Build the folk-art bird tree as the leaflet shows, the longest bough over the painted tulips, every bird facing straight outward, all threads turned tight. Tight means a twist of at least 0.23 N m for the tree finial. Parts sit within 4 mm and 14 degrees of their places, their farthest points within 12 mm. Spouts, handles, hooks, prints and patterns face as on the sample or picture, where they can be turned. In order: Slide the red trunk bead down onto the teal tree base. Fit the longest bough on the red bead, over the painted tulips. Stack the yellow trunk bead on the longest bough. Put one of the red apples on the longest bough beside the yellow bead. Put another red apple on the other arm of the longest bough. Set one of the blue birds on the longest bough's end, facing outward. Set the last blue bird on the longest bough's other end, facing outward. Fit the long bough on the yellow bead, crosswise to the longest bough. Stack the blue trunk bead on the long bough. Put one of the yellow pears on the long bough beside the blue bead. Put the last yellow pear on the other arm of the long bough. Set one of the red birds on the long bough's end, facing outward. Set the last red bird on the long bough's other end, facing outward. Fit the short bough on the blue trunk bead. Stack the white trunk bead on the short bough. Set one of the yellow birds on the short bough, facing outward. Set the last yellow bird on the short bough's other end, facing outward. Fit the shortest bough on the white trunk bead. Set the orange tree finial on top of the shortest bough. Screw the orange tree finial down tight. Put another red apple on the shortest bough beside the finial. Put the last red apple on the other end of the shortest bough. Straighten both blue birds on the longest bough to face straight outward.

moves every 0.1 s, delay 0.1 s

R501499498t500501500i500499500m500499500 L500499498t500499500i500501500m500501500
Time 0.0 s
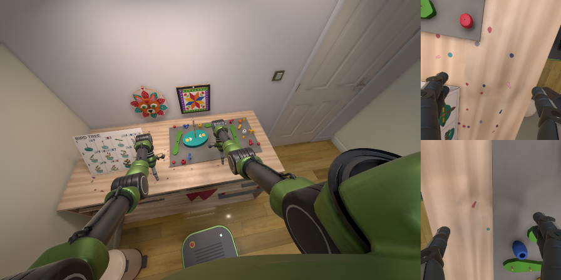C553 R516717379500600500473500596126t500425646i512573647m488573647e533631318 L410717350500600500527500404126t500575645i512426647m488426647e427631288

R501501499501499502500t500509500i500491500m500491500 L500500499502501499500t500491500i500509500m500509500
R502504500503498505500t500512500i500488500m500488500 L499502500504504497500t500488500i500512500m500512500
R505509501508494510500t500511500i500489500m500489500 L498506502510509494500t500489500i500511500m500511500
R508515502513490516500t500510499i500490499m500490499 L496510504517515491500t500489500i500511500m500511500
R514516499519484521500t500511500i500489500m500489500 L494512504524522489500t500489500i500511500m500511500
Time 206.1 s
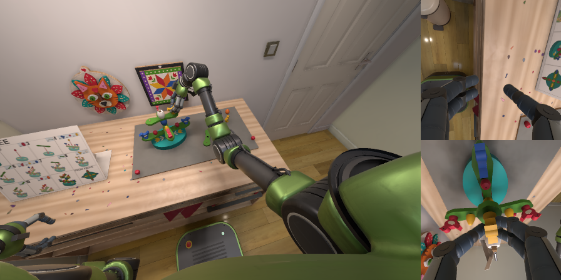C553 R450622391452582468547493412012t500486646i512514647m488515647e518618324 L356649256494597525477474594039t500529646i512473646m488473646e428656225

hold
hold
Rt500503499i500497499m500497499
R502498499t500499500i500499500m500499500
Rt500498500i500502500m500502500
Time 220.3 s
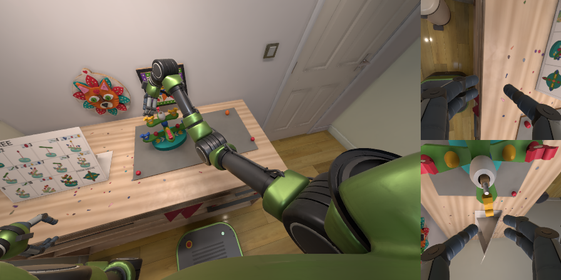C553 R423613376453582467548492413040t500471646i512527647m488528647e502610320 L356653256494597525477474594039t500529646i512473646m488473646e432657225

R501476499e500476500 Le516478500
R501474499e500474500 Le517476500
R501472499e500473500 Le517475500
R501471499e500472501 Le516474500
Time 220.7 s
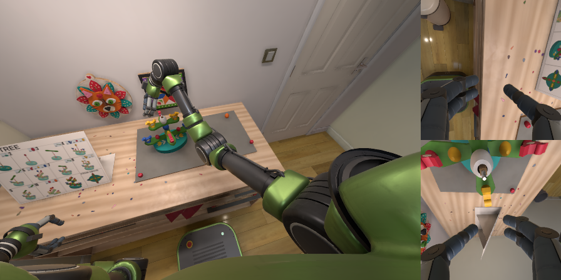C553 R423613376453582467548492413040t500471646i512527647m488528647e502612320 L356663256494597525477474594039t500529646i512473646m488473646e437659225

R502471499e500472501 Le515474500
R502471499e500472501 Le514474500
R502473499e500473500 Le513474500
R501474500e501473500 Le512473500
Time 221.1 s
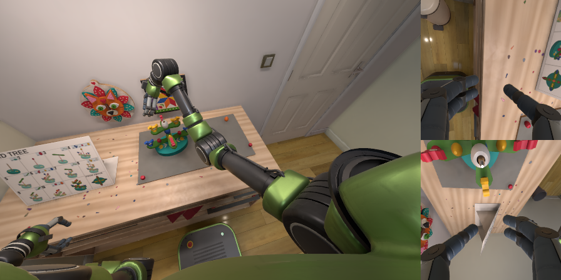C553 R423612376453582467548492413040t500471646i512527647m488528647e502610320 L356670256494597525477474594039t500529646i512473646m488473646e442658225

R501476499e501475500 Le511475500
R501478499e500478500 Le509478500
R502482499e500482500 Le507482500
R502485499e500486501 L502498499e505486500
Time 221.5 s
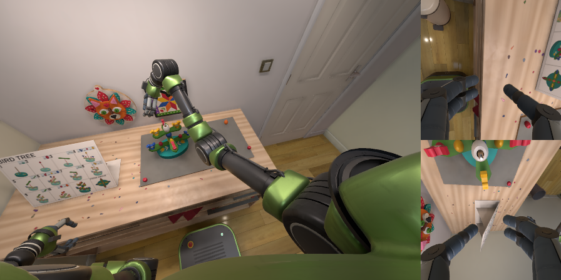C553 R423613376453582467548492413040t500471646i512527647m488528647e502611320 L356678256494597525477474594039t500529646i512473646m488473646e445658225

R502489499e500489501 Le503490500
R501492499
hold
hold
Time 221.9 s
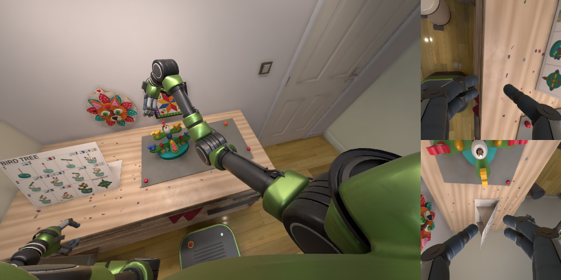C553 R423613376454582467548492413040t500471646i512527647m488528647e502610320 L356680256494597525477474594039t500529646i512473646m488473646e446658225

hold
R503500499
R506503500
R511508500499502500500
R519518501497507497500
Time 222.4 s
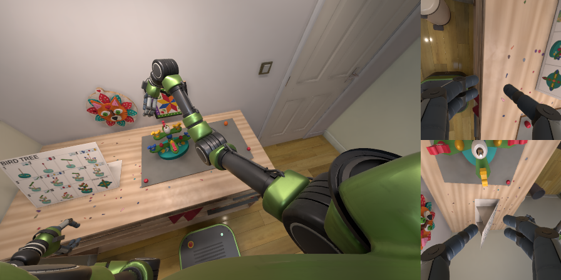C553 R423613376454582467548492413040t500471646i512527647m488528647e503611320 L356680256494597525477474594039t500529646i512473646m488473646e446658225

R527527502494514493500
R532533502490525489500 L501499500
R535535502487534486500
R533534501486543487500
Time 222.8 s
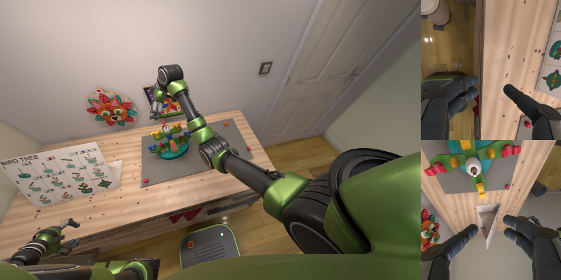C553 R431622377454583469531482407040t500471646i512527647m488528647e506618317 L356680256494597525477474594039t500529646i512473646m488473646e446658225

R531531501488547489500
R528528500491550494500
R526525500493551499500
R524524499495551505500
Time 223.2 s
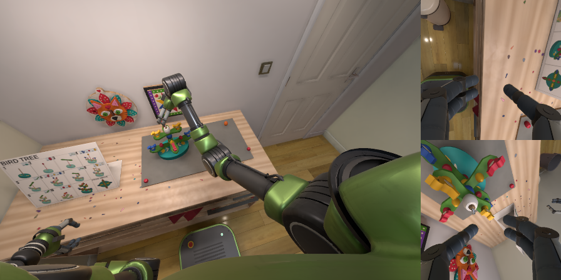C553 R441633378450585483478468408040t500471646i512527647m488528647e509626311 L356680256494597525477474594039t500529646i512473646m488473646e446658225

R523522499496550510500
R522522498496549515500
R521521499495548519500
R520521499493547522500
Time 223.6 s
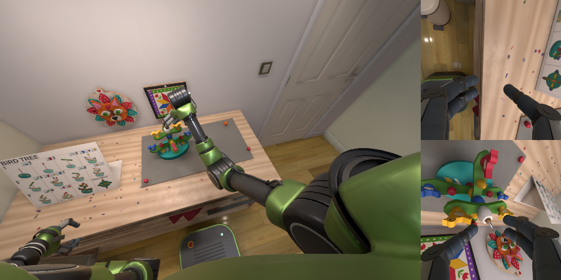C553 R448641379437576514433456440040t500471646i512527647m488528647e516637302 L356680256494597525477474594039t500529646i512473646m488473646e446658225

R520520499491546524500
R520520499487544525500
R520520499484542526500
R520520500481541526500
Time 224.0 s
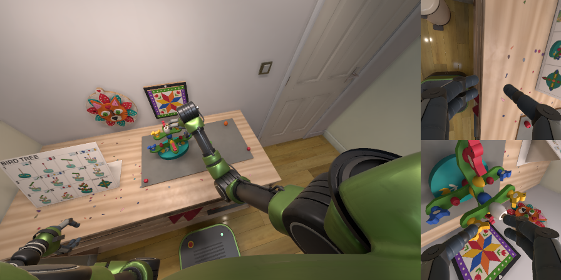C553 R454647379431561539429432483040t500471646i512527647m488528647e523645294 L356680256494597525477474594039t500529646i512473646m488473646e446658225

R520521501478540526500
R519520501476539525500
R520520501474538525500
R519520500473537524500
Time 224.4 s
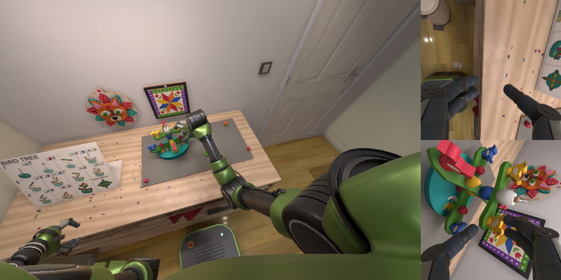C553 R459653380435555553450417525040t500471646i512527647m488528647e529648290 L356680256494597525477474594039t500529646i512473646m488473646e445658225

R519519501472537524500
R519519500471537523500
R519519501470537522500
R519519501469537521500 L501499499
